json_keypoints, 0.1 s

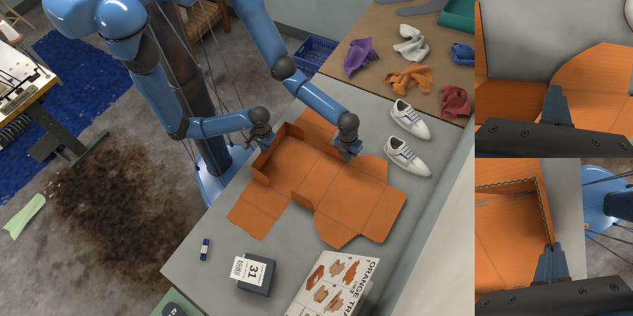R 330 -32 917, 0 1 -100, -100 -4 0, 3. L 621 140 866, 15 0 -99, 99 1 15, 0. Base. Camera 805 -537 2030, -42 31 -85, 77 62 -15
{"right": {"points": [329.5, -32.5, 1036.5, 341.1, -31.4, 916.5, 318.4, -32.2, 916.5]}, "left": {"points": [603.3, 139.8, 985.2, 630.8, 140.3, 868.0, 611.0, 140.1, 865.0]}, "base": [0.0, 0.0, 0.000]}

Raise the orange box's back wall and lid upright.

{"right": {"points": [331.4, -32.4, 1033.5, 341.8, -32.0, 913.5, 321.2, -32.3, 913.5]}, "left": {"points": [597.8, 138.9, 1000.6, 620.2, 138.9, 882.3, 600.3, 138.6, 880.2]}, "base": [0.2, 0.0, 0.000]}
